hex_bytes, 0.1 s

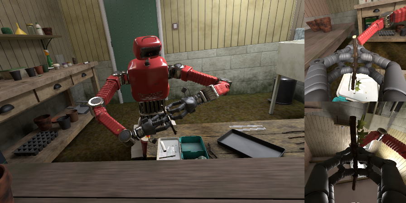R 47 371 697, 94 -29 18, -13 19 97, 6, tips 18 -12 130, 18 10 130, -18 11 130, -18 -10 130. L 40 352 699, -94 30 -18, -14 15 98, 19, tips 18 18 130, 18 -17 130, -18 -17 130, -18 17 130. Camera 594, -4 37 93, 99 11 0

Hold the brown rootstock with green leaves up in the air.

7C381572A800800800FFF8008008008008008008008008008008008008047F7769800800800DB2800800800800800800800800800800800800
